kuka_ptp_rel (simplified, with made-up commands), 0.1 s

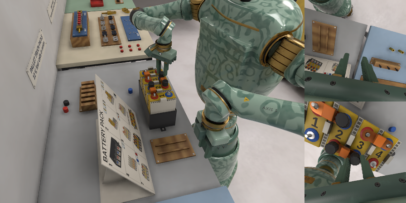R joints 76 42 -75 141 -145 128 20, 297 -144 201, 1 0 -100, 50 -87 0, 26. L joints 119 70 -118 129 121 -96 77, 364 301 216, 0 0 -100, 17 99 0, 32. Torso joints 353. Base. Camera 675 588 772, -30 -67 -68, -91 40 1

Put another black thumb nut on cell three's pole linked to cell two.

R: PTP_REL {A1 -0.46, A2 -0.08, A3 0.35, A4 -0.05, A5 -0.58, A6 0.68, A7 11.64}
R: GRIP(0.2)
L: PTP_REL {A1 -0.06, A2 -0.10, A3 -0.01, A4 -0.02, A5 -0.06, A6 0.06, A7 0.05}
